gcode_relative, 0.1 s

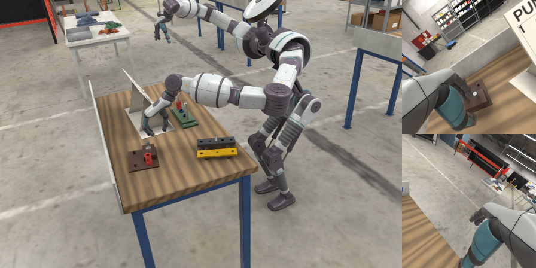R 592 -516 334, 1 1 -100, 31 -95 -1, 119, tips 21 -14 152, 30 130 154, 6 130 155. L 873 286 127, -1 0 -100, -100 0 1, 41, tips 21 -27 153, 33 -89 155, 9 -88 154. Base. Camera 1108 1621 894, -27 -81 -52, -93 36 -8

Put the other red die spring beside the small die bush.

T2 G91 G1 X16.5 Y17.3 Z-4.0 A0.0 B0.0 C0.0 S41.1
